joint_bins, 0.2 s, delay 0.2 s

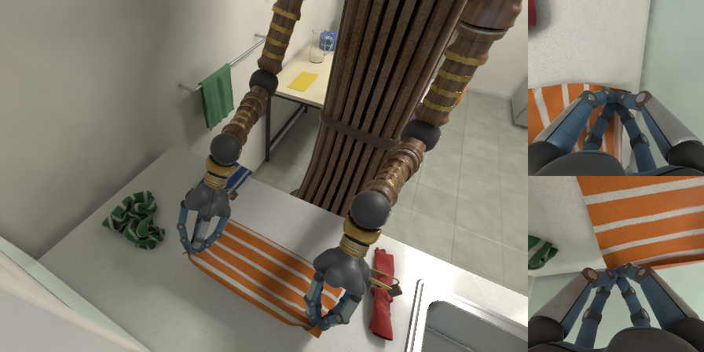R joints 43 16 -66 95 2 -61 -17, 777 -114 1022, 66 9 -74, 50 68 54, 2, tips 0 -7 178, 14 -1 180, 0 14 180, -14 -2 181. L joints 13 0 -15 104 -7 -63 -125, 724 257 1017, 66 9 -74, 42 77 47, 1, tips 0 10 179, 11 1 179, 0 -11 179, -13 -4 178. Torso joints 637. Camera 936 250 1701, -53 -40 -75, -61 79 0

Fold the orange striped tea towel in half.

122 134 130 126 131 126 132 0 128 128 128 128 128 128 128 128 128 128 128 128 128 133 128 126 129 125 128 0 128 128 128 128 128 128 128 128 128 128 128 128 128
